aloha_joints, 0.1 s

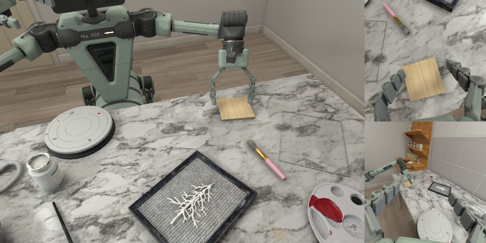R joints 73 51 -8 131 -83 75 31, 415 -102 335, 56 81 -18, 81 -58 -9, 116. L joints 71 69 -43 98 -98 94 9, 592 399 54, 41 -11 -90, -26 -96 -1, 102. Torso joints 144. Camera 1149 115 549, -71 15 -68, 25 97 -4
[1.236, 1.201, -0.757, 1.717, -1.713, 1.648, 0.157, 0.88, 1.267, 0.887, -0.135, 2.289, -1.455, 1.309, 0.533, 1.00, 0.144]

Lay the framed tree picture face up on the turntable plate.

[1.309, 1.061, -0.786, 1.649, -1.764, 1.698, 0.099, 0.59, 1.157, 0.952, 0.032, 2.256, -1.330, 1.351, 0.432, 1.00, 0.144]
